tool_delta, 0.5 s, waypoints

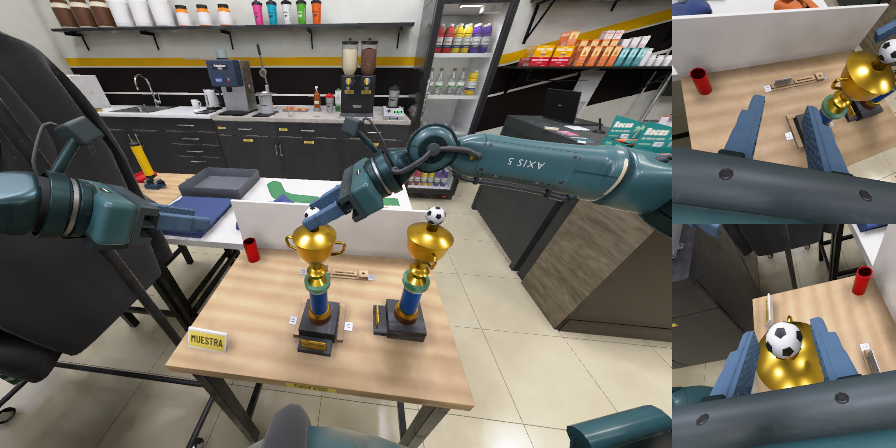R -38 213 335, -81 58 9, 11 0 99, 48. L -230 200 299, 46 57 68, 83 0 -56, 36. Base. Camera 560, 0 57 82, 100 0 0

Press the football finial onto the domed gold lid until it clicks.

R507500425500500500500 L500500500 B500500500
